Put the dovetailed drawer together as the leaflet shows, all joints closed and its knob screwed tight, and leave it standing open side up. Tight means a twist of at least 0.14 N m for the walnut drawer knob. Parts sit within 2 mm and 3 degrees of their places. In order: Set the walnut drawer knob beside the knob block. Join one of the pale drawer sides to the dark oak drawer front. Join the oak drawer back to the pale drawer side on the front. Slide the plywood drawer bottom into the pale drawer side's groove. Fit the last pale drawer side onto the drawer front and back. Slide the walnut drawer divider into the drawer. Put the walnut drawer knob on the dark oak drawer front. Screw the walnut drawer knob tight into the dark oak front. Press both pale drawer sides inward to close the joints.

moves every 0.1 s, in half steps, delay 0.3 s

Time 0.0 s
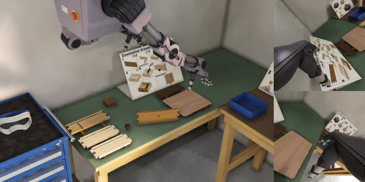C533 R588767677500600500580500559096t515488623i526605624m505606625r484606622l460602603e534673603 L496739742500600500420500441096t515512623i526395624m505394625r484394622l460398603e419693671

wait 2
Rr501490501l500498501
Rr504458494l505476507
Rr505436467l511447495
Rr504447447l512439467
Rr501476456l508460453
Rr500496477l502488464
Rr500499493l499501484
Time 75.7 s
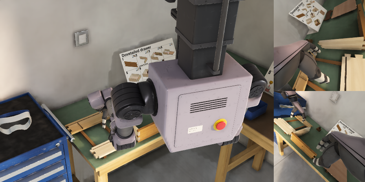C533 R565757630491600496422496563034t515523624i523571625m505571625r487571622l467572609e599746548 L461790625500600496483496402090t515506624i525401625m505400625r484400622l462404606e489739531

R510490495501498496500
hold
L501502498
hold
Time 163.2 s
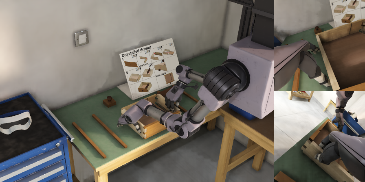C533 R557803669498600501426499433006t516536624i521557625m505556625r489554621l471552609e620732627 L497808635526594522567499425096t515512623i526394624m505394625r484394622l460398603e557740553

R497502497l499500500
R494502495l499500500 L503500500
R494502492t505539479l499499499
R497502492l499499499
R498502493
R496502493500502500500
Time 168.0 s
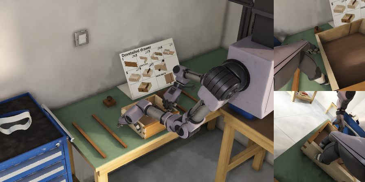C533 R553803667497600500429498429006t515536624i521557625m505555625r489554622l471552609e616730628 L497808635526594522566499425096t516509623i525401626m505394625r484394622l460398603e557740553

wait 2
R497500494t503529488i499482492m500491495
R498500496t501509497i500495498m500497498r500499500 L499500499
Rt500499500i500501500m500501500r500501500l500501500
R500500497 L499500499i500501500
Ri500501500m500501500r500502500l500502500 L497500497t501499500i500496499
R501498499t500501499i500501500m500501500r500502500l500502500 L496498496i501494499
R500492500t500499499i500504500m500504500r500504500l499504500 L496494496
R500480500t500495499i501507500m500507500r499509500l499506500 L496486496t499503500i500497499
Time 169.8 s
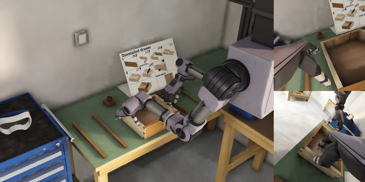C533 R554790669500600500422500437028t515525624i522569625m505568625r487568622l467569609e619734624 L494790632526594521565499424096t515510623i525399626m505394625r484395622l460399604e558742550

R517496540501556490500t500488500i501511500m500511500r499511500l498511500 L506406438495530514500i500505499m500511500r501511500l501505502
R516498542503558491500t500489500i501510500m500511500r499511500l498510500 L513410430492532517500t500499498i499507500m500511500r501511500l501506502
R517500543503560494500i501506500 L523418423491538519500t500496499i499510500m500511500r501511500l502508502
R517500543504560498500i500502500 L528432423489540520500t500492500i499511500m500511500r501511500l502509501
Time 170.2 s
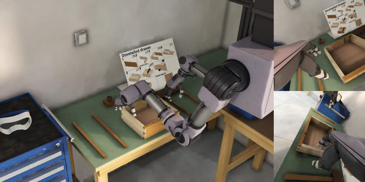C533 R558786676510600499405509470055t515512624i524583625m505581625r486581622l465581609e622736622 L493770622521597515554502416073t515496626i525408626m505407625r485408622l462406607e557743545

R517502546503562503500 L533448424489540520500t499490500i499511500m500511500r501511500l502510501
R519504547503562506500 L533462432489536517500t500489500i499511500m500505500r500505500l502510500
R519508547503562508500 L528478449492528512500t500490500i500505500m500505500r500505500l502510500
R516508548506562511500 L519488465493518507500t500496500m500501500l501504500
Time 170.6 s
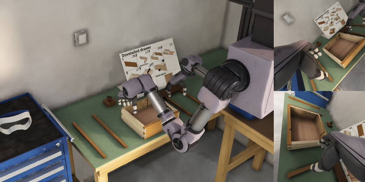C533 R562786685511599495402512513072t515503624i524590625m505590625r485590622l463588609e625738621 L498754606508599506530503405056t515491625i524419626m505421625r486422622l464416609e554745536

R516510545506556514500 L509496481496510504500t500492499i500506499m500505499l501504500
R513510539506546514500 Lt500500499i500502500m500501500l500501500
R509510528505532510500 Lt500497500m500502500l500502500
R503508517503520508500 Lt500490498i500504499m500503499
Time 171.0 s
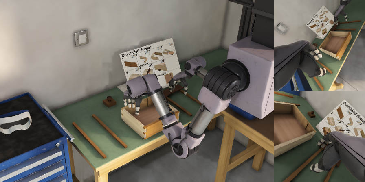C533 R565787695502600494416505554072t515503624i524590625m505591625r485591622l463588609e629740620 L502749596500600500514500401040t515481625i523426626m505426625r487428622l466426610e553746529

R502504507502510504500 Lt500500501i500499500m500501500
Lt500501500i500499500
R500500500
hold
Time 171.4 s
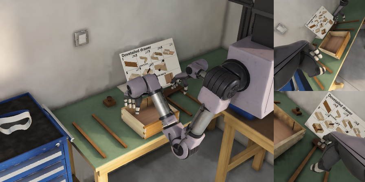C533 R566789700494600497429498571072t515503624i524590625m505591625r485591622l463588609e632741618 L502749596500600500513500401029t515474624i522431625m505430625r487428622l467428610e553746528

B501500500
B509500497
B523501492
B539502486
L495496506 B551503482
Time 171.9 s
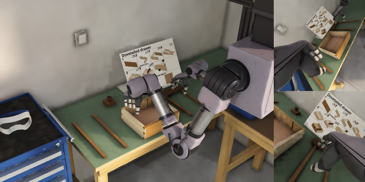C533 R566789700494600497430498571072t515503624i524590625m505591625r485591622l463588609e632742618 L502750596500600500513500401034t515478624i523429625m505429625r487428622l467428610e553746528

B558504479
B559504479
B553503481
B542502485
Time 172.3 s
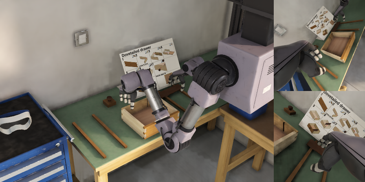C533 R561789714494600497433498574072t515503624i524590625m505591625r485591622l463588609e621742632 L493750612500600500509500400034t515478624i523429625m505429625r487428622l467428610e538746545

B526501490
hold
hold
hold
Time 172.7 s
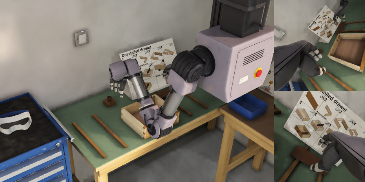C533 R555789731494600497436498577072t515503624i524590625m505591625r485591622l463588609e613742643 L482749632500600500504500400034t515478624i523429625m505429625r487428622l467428610e527746560

hold
hold
hold
hold
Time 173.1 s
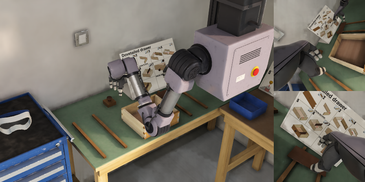C533 R555790732494600497437498577072t515503624i524590625m505591625r485591622l463588609e612742645 L482750634500600500503500400034t515478624i523429625m505429625r487428622l467428610e525746562

R500512500
R498526499
R500550497
R498566496
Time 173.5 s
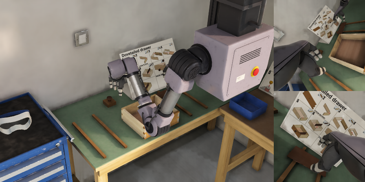C533 R555789732494600497437498577072t515503624i524590625m505591625r485591622l463588609e612742645 L481749634500600500503500400034t515478624i523429625m505429625r487428622l467428610e525746562

R500574497
R498568499
R498556499
R498544499t500504500i500498500m500498500r500498500l500499500
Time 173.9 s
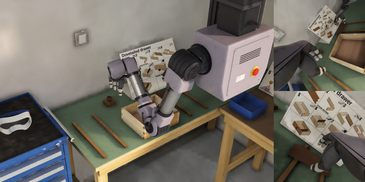C533 R555800732494600497437499577072t515503624i524590625m505591625r485591622l463588609e612741645 L481749634500600500503500400034t515478624i523429625m505429625r487428622l467428610e525746562

R500530500t500507500i500495500m500495500r500495500l501496500
R500518500t500507500l501497500
Rt500506500i500495500m500495500r500495500l500500499
Rt500506500i500495500m500495500r500495500l499502498
